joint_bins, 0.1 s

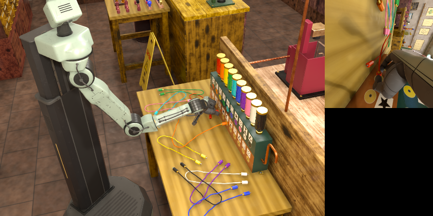R joints -49 23 83 42 -65 -123, 445 606 43, 53 63 -57, -81 57 -13, 1, tips 24 43 128, 25 72 129, 8 54 75, -14 52 67. Torso joints 573. Base. Camera 1251 -811 1331, -52 60 -61, 78 62 -6

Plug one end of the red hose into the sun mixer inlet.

128 129 127 129 128 127 0 128 130 127 128 126 127 128 128 128 128 128 128 128 128 128 128
